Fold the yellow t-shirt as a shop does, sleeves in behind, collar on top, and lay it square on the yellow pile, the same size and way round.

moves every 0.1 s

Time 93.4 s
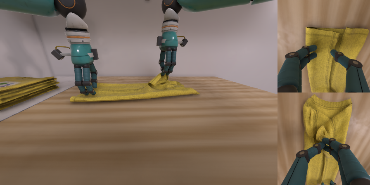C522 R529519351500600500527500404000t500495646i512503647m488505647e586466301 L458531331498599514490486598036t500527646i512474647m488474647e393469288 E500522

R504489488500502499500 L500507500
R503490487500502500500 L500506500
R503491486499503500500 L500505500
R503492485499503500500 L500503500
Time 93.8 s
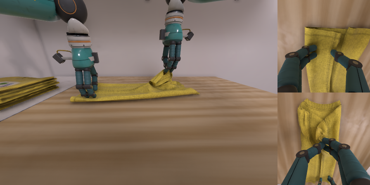C522 R531514345500600500523500403000t500495646i512503647m488505647e590463300 L458533331498599514490486598036t500527646i512474647m488474647e393471288 E500522

R503492485500503500500
R502493484500503500500 L500500498
R502493483500503500500 L500500496
R502494483499503500500 L500500494
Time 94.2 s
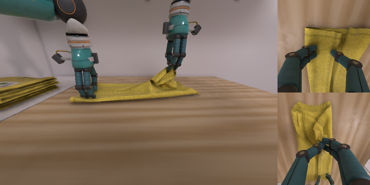C522 R532511338500600500518500402000t500495646i512503647m488505647e595462298 L458533329498599514490486598036t500527646i512474647m488474647e393471287 E500522

R503495483499503500500e509493495 L501500493
R502497483500503500500 L501500493
R502498483500503500500 L501500492
R502499483499503500500 L501500492
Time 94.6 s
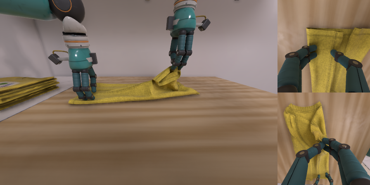C522 R533510331500600500514500401000t500495646i512503647m488505647e599460295 L459534326498599514489486598036t500527646i512474647m488474647e392471287 E500522

R502499483 L501500493
R502500483500502500500 L501500494
R502501483500503500500 L500500496
R502501483 L500498497
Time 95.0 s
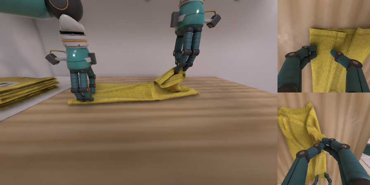C522 R534510323500600500510500401000t500495646i512503647m488505647e602460293 L459533324498599514490486598036t500527646i512474647m488474647e391471286 E500522

R501502485500502500500 L500496497
R501502487500502500500 L500492498
R501502489 L500489500
R501501492499501500500 L500486502
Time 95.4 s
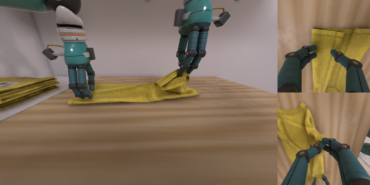C522 R534511318500600500508500400000t500495646i512503647m488505647e605460292 L459530323499599514490486598036t500527646i512474647m488474647e391469286 E500522

R501501495 L500486502
R500501497500501500500 L500491501
hold
hold
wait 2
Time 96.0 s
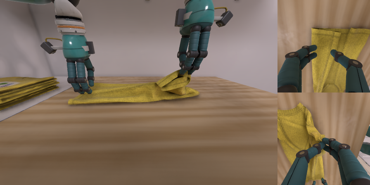C522 R534511317500600500507500400000t500495646i512503647m488505647e605460291 L459526324498599514490486598036t500527646i512474647m488474647e391467286 E500522

hold
hold
hold
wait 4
R501499498
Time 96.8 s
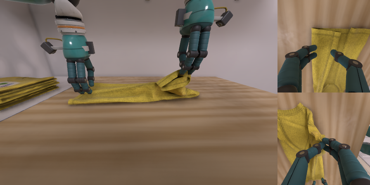C522 R534511317500600500507500400000t500495646i512503647m488505647e605460291 L459526324498599514490486598036t500527646i512474647m488474647e391467286 E500522

R501497495500501500500
R502496491500503500500
R502496488500504500500
R502497487500504499500
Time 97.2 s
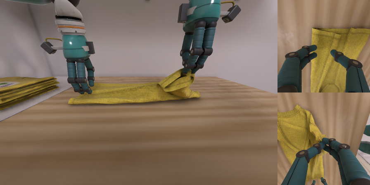C522 R535510313500600500504500400000t500495646i512503647m488505647e607459290 L459526324499599514490486598036t500527646i512474647m488474647e391467286 E500522

R502498487500504499500
R502499487500504500500
R502500487500504500500
R502502487500504500500e504495496
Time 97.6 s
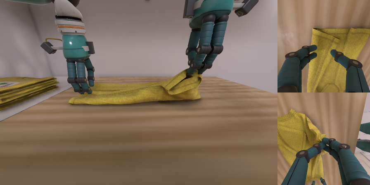C522 R536509308500600500497500400000t500495646i512503647m488505647e609458289 L459526324499599514490486598036t500527646i512474647m488474647e391467286 E500522

R502504488500504500500 Le500496500
R502505488499504500500
R501505488499503500500
R501505490500503500500
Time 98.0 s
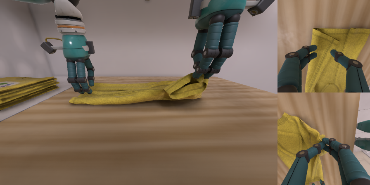C522 R537511302500600500492500400000t500495646i512503647m488505647e610457287 L459526324499599514490486598036t500527646i512474647m488474647e391466286 E500522

R501504493
R501502497500501500500
R500501499
hold
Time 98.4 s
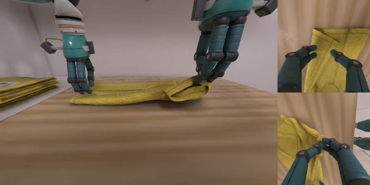C522 R537513300500600500490500401000t500495646i512503647m488505647e611458287 L459526324498599514490486598036t500527646i512474647m488474647e391466286 E500522

hold
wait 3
R499498503500499500500
R499496506
R499495509500498500500
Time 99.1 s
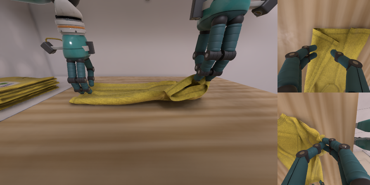C522 R537512302500600500491500400000t500495646i512503647m488505647e611458287 L459526324498599514490486598036t500527646i512474647m488474647e391466286 E500522

R498495512500496500500
R497494516500495500500
R497493519500494500500
R497494520500494500500
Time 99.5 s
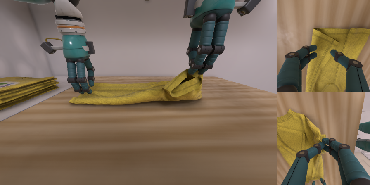C522 R536509308500600500498500400000t500495646i512503647m488505647e608458289 L459526324498599514490486598036t500527646i512474647m488474647e391466286 E500522

R497496521500494500500
R497497522500494500500
R497497522501493501500
R497498522501493501500
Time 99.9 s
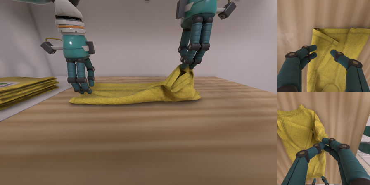C522 R534507318500600500508500400000t500495646i512503647m488505647e605458292 L459526324498599514490486598036t500527646i512474647m488474647e391466286 E500522

R498500522500494500500
R498502522500494500500
R497503521501494500500
R497506521501494500500
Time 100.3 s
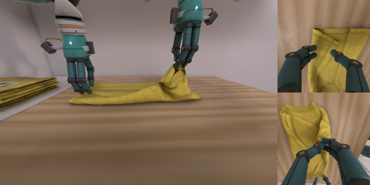C522 R533508327500600500517500401000t500495646i512503647m488505647e601460294 L459526324498599514490486598036t500527646i512474647m488474647e391466286 E500522

R498507521500494500500e491501505
R498508520500495500500
R497509519501495500500
R497512518500495500500
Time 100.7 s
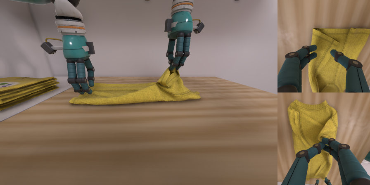C522 R532512336500600500525500403000t500495646i512503647m488505647e596461297 L459527324498599514490486598036t500527646i512474647m488474647e391466286 E500522

R498513517500495500500
R498513514501496500500
R498511510501497500500
R499508507500498500500
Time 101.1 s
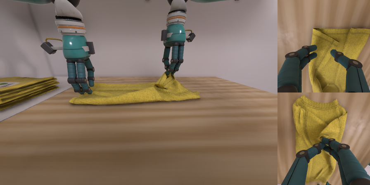C522 R531517342500600500531500405000t500495645i512503647m488505647e592464299 L459527324498599514490486598036t500527646i512474647m488474647e391466286 E500522

R500506505500498500500
R500504503
hold
hold
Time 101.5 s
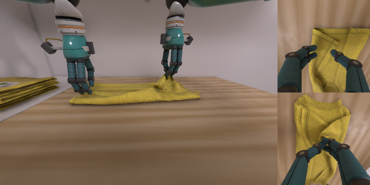C522 R531519344500600500533500406000t500495645i512503647m488505647e592465299 L459527324498599514490486598036t500527646i512474647m488474647e391466286 E500522

hold
hold
R499502501 L500500505
R499506503 L500500510
R499511505 L501501516
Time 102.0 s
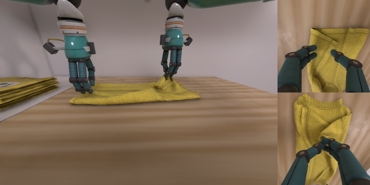C522 R531520344500600500533500406000t500495645i512503647m488505647e591466299 L459527326499599514489486598036t500527646i512474647m488474647e392467287 E500522

R499513505500499500500 L501502520
R500514505 L501505521
R500514505 L501508518
R500514504500499501500 L500510513
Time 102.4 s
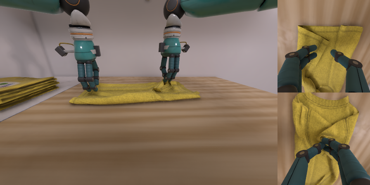C522 R530526346500600500534500406000t500495645i512503647m488505647e590469300 L460529334498599514489486598036t500527646i512474647m488474647e395469289 E500522

R500514503 L500511508
R500515502 L500511503
R500515502 L500510501
R500511502 L500508500
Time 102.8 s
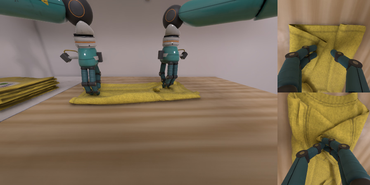C522 R530532348500600500535500406000t500495645i512503647m488505647e589473300 L460533336499599514490486598036t500527646i512474647m488474647e396471290 E500522

R500508501 L500506500
R500505500
hold
hold
R500502500 L499501500
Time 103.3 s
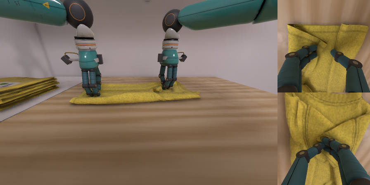C522 R530534348500600500535500406000t500495645i512502647m488505647e589474300 L460534336499599514490486598035t500527646i512474646m488474646e396472290 E500522

L498501500m500499500
L496501500
R500502500 L495501501
L493501501
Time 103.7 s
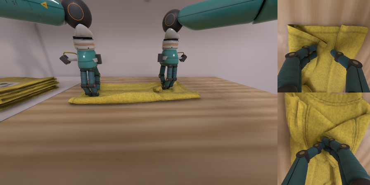C522 R530534348500600500535500406000t500495645i512503647m488505647e589474300 L458534336499599514490486598035t500527646i512474646m488474646e395472289 E500522

L492501501
L493501500i500499501
L493501500m500499501
L493501501
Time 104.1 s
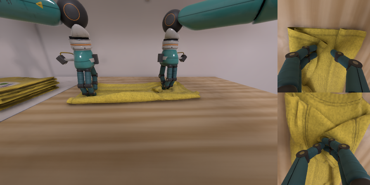C522 R530534348500600500535500406000t500495645i512503647m488505647e589474300 L455534336499599514489486598035t500527646i512474647m488474646e393471288 E500522

L492501501
L492501501
L493501501i500499500
L494501501
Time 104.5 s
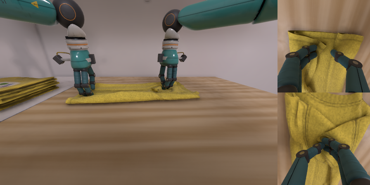C522 R530534348500600500535500406000t500495645i512503647m488505647e589474300 L453534337499599514489486598036t500527646i512474647m488474647e391471286 E500522

L496501500m500499500
L497501500
hold
hold
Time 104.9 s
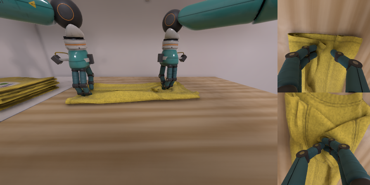C522 R530534348500600500535500406000t500495645i512503647m488505647e589474300 L451534337499599514489486598036t500527646i512474647m488474647e391471286 E500522

hold
hold
L500495501
L501488501
L505483500
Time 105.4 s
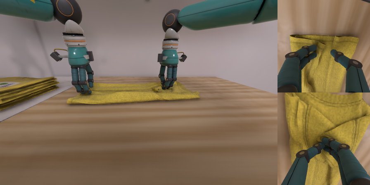C522 R530534348500600500535500406000t500495645i512503647m488505647e589474300 L452531337498599514489486598036t500527646i512474647m488474647e391470286 E500522

L510481498
L518483496m500501500
L526486495i500501500
L531490494e521495515
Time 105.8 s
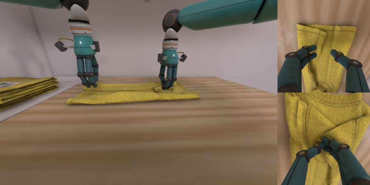C522 R530534348500600500535500406000t500495645i512503647m488505647e589474300 L461524335499599514490486598036t500527646i512474647m488474647e395467289 E500522

Re500497500 L533493495e522495515
L532497496
L530499497
L530500498
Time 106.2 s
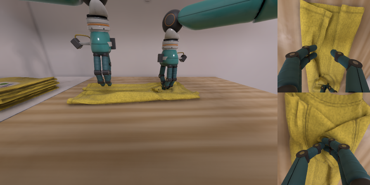C522 R530534348500600500535500406000t500495645i512503647m488505647e589473300 L474523333498599514490486598035t500527646i512474647m488474647e405467295 E500522

L529501499
L523502499
L515501499
R500502499 L507501500
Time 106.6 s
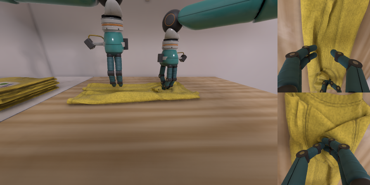C522 R530534348500600500535500406000t500495645i512503647m488505647e589473300 L483523332498599514489486598035t500527646i512474647m488474647e413468299 E500522

hold
hold
L500500500
L502500500
L507502498
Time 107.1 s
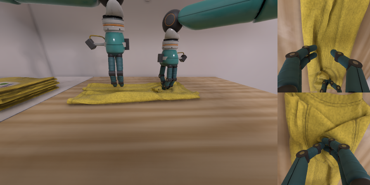C522 R530534348500600500535500406000t500495645i512502647m488505647e589473300 L484523332499599514489486598035t500527646i512474647m488474647e414468299 E500522

L513505495
L516508494
L515509494
R500501500 L511509496
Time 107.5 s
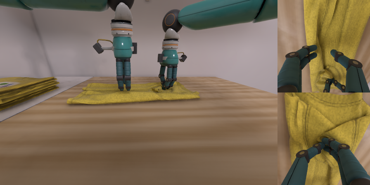C522 R530534348500600500535500406000t500495645i512502647m488505647e589473300 L490527330498599514490486598035t500527646i512474647m488474647e418470301 E500522

R500500500t500525485i500481489 L507508498
R500499500t500518489i500487492m500485492 L503509502
R500498501t500506496i500496497m500494496 L500509505
R499498502t500491500i500510500m500508499 L499509506
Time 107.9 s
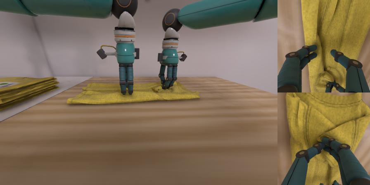C522 R530534348500600500535500406000t500495645i512503646m488505647e589473300 L491530331498599514489486598035t500527646i512474647m488474647e420472302 E500522

R499498502t500496500i500505500m500503499 L499509507
R499499502t500486501i500514500m500512500 L500508507
R499499503t500494500i500507500m500505500 L500506507
R499498503t500490500i500511500m500510500 L499504506i500499500
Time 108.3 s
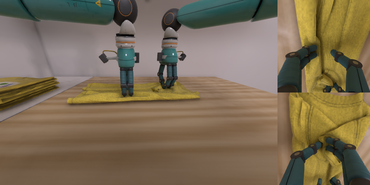C522 R530533349500600500535500406012t500484645i512514646m488514646e588472301 L491533334498599514489486598035t500527646i512475647m488474647e421474302 E500522

R499497502t500497500i500504500m500504500 L498503506i500499500
R499496502t500492500i500508500m500508500 L499500504
R499495502t500496500i500504500m500505500 L500496502
R499492502t500493500i500507500m500507500 L499490501
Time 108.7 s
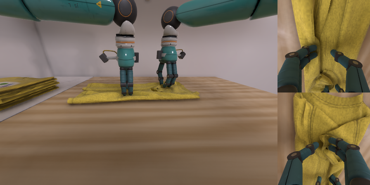C522 R529531350500600500535500406026t500478645i512521646m488521646e587472301 L491532335499599514490486598036t500527646i512474647m488474647e421473302 E500522

R500489502t500496500i500504500 L498484501
R500485502t500496500i500505500m500505500 L496480500
R500483502 L495478500
R500488501 L496485500
